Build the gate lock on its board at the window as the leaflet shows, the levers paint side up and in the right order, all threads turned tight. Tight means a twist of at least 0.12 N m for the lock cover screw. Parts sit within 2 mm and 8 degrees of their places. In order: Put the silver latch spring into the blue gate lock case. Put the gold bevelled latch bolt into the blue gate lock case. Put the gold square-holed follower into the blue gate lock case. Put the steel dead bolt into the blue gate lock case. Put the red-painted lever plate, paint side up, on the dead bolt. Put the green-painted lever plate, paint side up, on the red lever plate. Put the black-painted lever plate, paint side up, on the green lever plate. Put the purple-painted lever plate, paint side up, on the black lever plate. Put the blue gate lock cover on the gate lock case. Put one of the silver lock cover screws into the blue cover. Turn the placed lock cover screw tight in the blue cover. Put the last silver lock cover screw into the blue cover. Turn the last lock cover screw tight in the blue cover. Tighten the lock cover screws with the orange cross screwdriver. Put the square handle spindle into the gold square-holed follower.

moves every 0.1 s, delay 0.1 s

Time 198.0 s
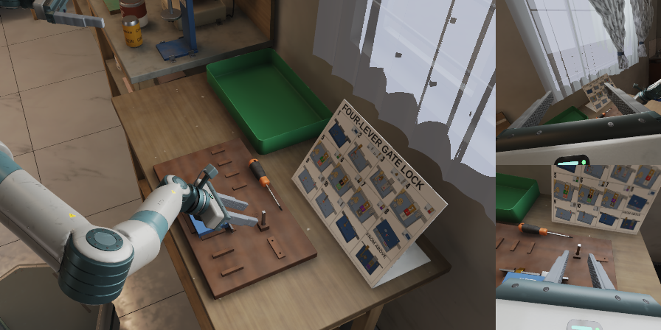C547 R500758448566568531543500410048e438670355 L413655535599507486485512402128e290662607

R516502508
R524505512
R526508513
R522510510
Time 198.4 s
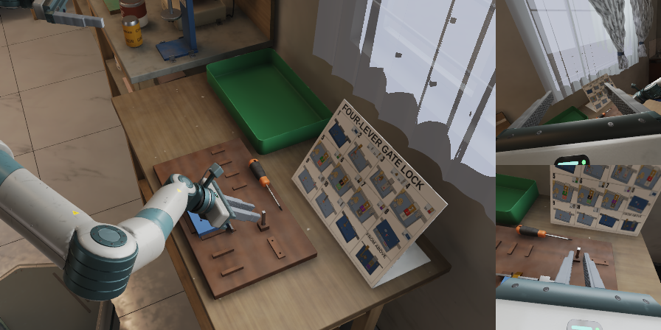C547 R504759450566568532543500410024e440671358 L413655535599507486486512402128e289662607

R516511508
R508508504
R503505502
hold
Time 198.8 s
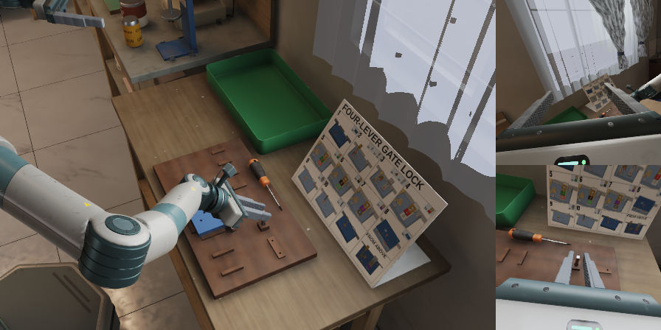C547 R511763453566568531543500410024e444672363 L413656535599507486485512402128e289662607

hold
hold
R499498500500500500476
hold
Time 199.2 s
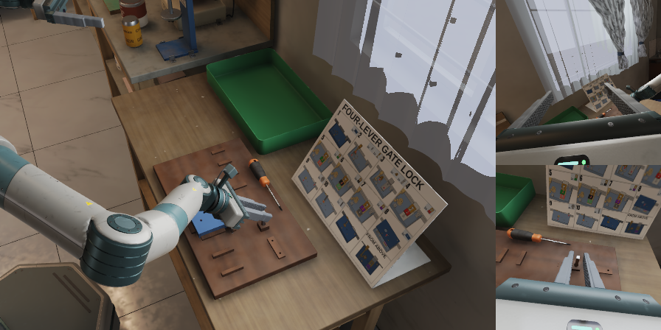C547 R511763453566568531543500410024e444672363 L413655535599507486485512402128e289662607

hold
hold
R498496500
R498486500
R497473500
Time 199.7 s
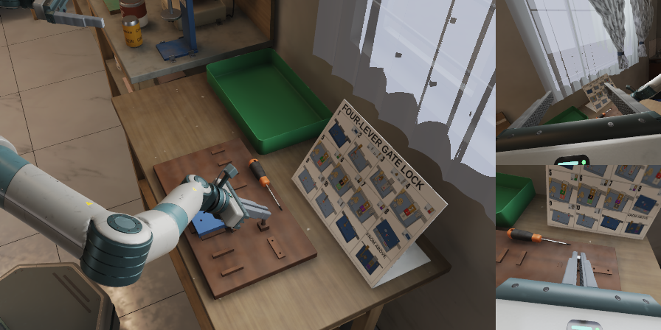C547 R511763453566568531543500410007e444672363 L413656535599507486485512402128e289662607

R492458502500498500500
R482450506500496500500
R463460513500491500500
R445478520500486500500
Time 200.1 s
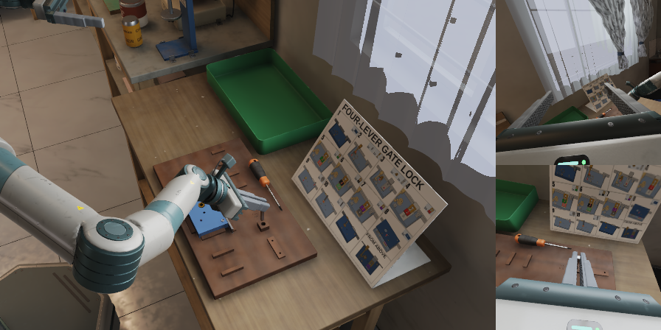C547 R508751454565568533545500411007e440669357 L413656535599507486485512402128e289662607

R433497524500482500500
R429509526500480500500
R428515526501481500500
R430518525501482500500
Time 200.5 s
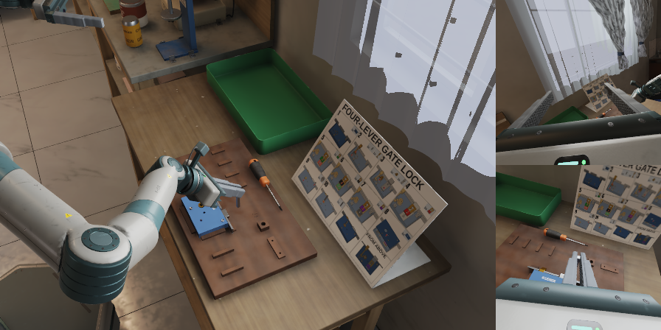C547 R488749462558568544561499421007e438670355 L413656535599507486485512402128e289662607

R439518522501486500500
R452516517500490500500
R469512511500494501500
R484507506
